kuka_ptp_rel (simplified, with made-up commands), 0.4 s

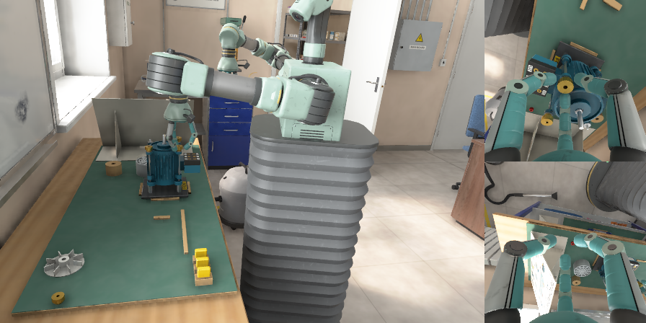R joints 137 80 -113 122 -120 133 87, 329 -413 316, 0 1 -100, 5 100 1, 31, tips 0 -23 147, 20 12 146, -20 12 147. L joints 100 18 -98 106 -112 99 125, 439 23 199, 0 0 -100, 37 93 0, 31, tips 0 24 146, 20 -12 147, -20 -12 146. Torso joints 447. Base. Camera 176 1104 576, 4 -93 -36, -100 -7 6

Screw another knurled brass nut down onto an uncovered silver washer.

R: GRIP(31.0)
L: PTP_REL {A1 -2.58, A2 0.14, A3 3.34, A4 0.15, A5 -3.71, A6 4.38, A7 30.73}
L: GRIP(22.0)
L: SET_thumb({thumb_x 0.0, thumb_y -3.4, thumb_z 0.0})
L: SET_index({index_x -3.8, index_y 3.3, index_z 0.0})
L: SET_middle({middle_x 3.1, middle_y 2.0, middle_z 0.0})
